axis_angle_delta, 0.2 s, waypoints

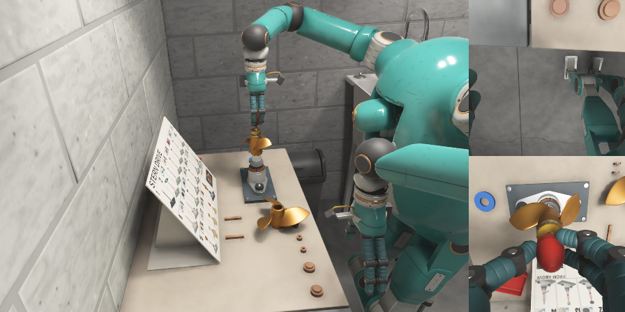R 440 -159 1036, 2 0 -100, -2 100 0, 17, tips 0 -16 144, 12 16 145, -12 20 146. L 276 307 906, 0 0 -100, 0 -100 0, 126, tips 0 75 145, 12 -74 147, -12 -74 147. Base. Camera 535 842 1453, -2 -88 -47, -100 5 -5

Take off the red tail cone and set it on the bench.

right position: 0.0 0.0 0.2; gripper: 0.2; thumb: 0.0 1.7 -0.7; index: 0.0 -1.4 -0.5; middle: 0.0 -2.0 -0.7
left position: 0.0 0.0 0.0
base: 0.0 0.0 0.0
